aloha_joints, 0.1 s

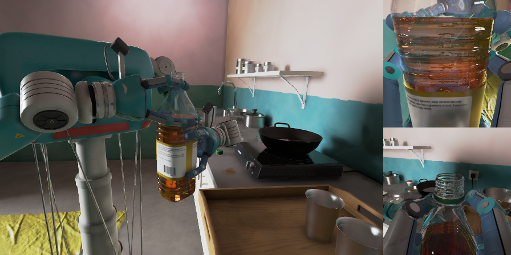R joints 46 17 -35 100 93 -39 95, 465 113 333, 6 100 1, 71 -4 -70, 76, tips 0 -24 129, 28 0 127, 0 65 126, -62 0 126. L joints 16 27 -13 105 -72 57 -110, 462 113 214, 19 -98 1, -68 -13 72, 102, tips 0 56 124, 61 0 125, 0 -59 124, -57 0 124. Torso joints 593. Camera 809 -103 367, -78 58 -24, 59 81 2
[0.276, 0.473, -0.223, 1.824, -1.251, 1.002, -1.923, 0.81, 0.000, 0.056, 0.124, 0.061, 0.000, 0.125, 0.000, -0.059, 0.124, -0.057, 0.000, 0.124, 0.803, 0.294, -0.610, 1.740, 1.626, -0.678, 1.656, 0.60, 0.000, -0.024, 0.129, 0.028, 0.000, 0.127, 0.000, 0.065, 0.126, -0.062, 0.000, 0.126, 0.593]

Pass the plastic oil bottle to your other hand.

[0.277, 0.473, -0.223, 1.830, -1.251, 0.999, -1.920, 0.69, 0.000, 0.053, 0.125, 0.056, 0.002, 0.126, -0.002, -0.049, 0.125, -0.046, 0.002, 0.125, 0.802, 0.294, -0.611, 1.741, 1.625, -0.677, 1.656, 0.62, 0.000, -0.032, 0.128, 0.036, 0.000, 0.127, 0.000, 0.066, 0.126, -0.062, 0.000, 0.127, 0.593]
